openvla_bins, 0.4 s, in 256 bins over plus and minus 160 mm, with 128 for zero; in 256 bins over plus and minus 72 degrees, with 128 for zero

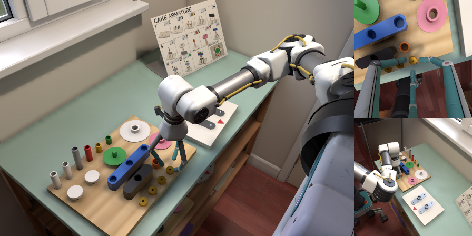R -21 147 951, -7 73 68, 99 -3 13, 39, tips 0 -26 200, 22 13 200, -22 13 199. Base. Camera 830, 7 -73 -69

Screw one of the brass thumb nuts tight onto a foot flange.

128 130 129 128 128 128 57 128 128 128 128 128 128 128 128 128 128 128 128
